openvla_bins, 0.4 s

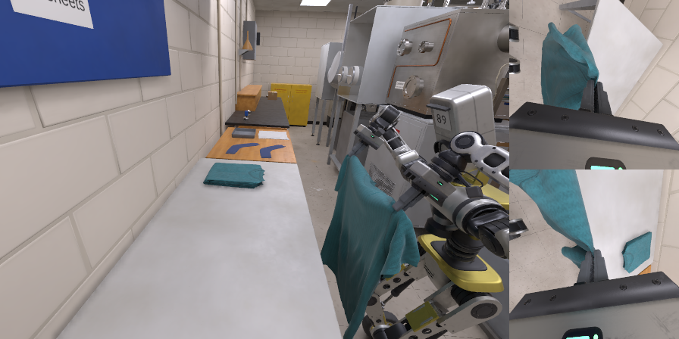R 423 -64 1000, -55 74 37, -83 -53 -17, 3. L 392 102 623, -55 75 37, -83 -47 -29, 4. Base. Camera 1501, 4 -91 -41

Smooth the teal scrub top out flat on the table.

109 178 152 128 134 114 0 108 178 151 126 134 113 2 128 128 128
